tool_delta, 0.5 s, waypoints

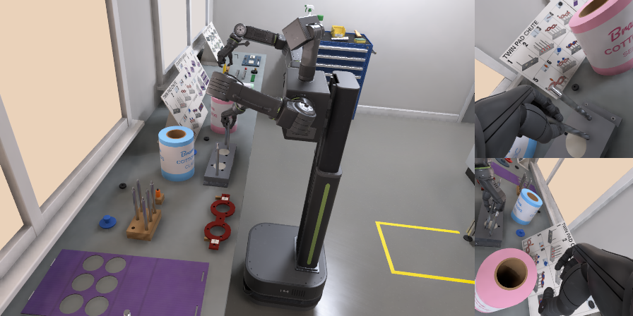R -34 600 1805, 0 100 0, -78 0 -62, 20, tips 14 16 91, 14 61 91, 5 36 62, -9 33 56, -18 33 50. L 0 776 1469, 0 100 0, 89 0 -45, 4, tips 13 -29 104, 19 -43 104, 6 -47 106, -9 -36 47, -19 -35 42. Base. Camera 1735, 3 55 84, 100 -5 0

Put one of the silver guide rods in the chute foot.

R500500500500500500501t500499500i500500500m500500499r500501499l500500500 L499503518500500500496t500497499i500502499m500502499r500500500l501500501 B500500499
